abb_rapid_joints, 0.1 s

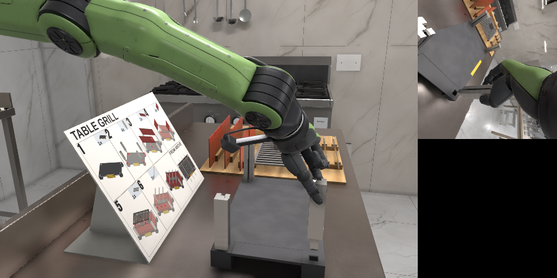R joints -46 88 37 42 56, 297 -802 1039, 12 -47 -87, 95 30 -3, 21, tips 17 26 124, 24 63 125, 6 62 125, -10 43 56. Torso joints 817. Base. Camera -291 -946 1318, 81 50 -30, 52 -85 -2
MoveAbsJ [-46.5,88.2,37.0,41.6,56.1], vmax, fine, tool0;
g_MoveTo 20.7;
Set_thumb [16.5,26.5,124.1];
Set_index [24.1,62.5,125.0];
Set_middle [6.1,61.9,125.4];
Set_ring [-10.5,42.7,55.9];
Set_torso [817.4];
Set_base [0.0,0.0,0.0];

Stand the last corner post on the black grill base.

g_MoveTo 5.9;
Set_thumb [18.1,46.5,118.1];
Set_index [22.7,54.3,122.4];
Set_middle [5.7,51.3,121.0];
Set_ring [-10.4,41.9,56.3];
Set_torso [790.5];
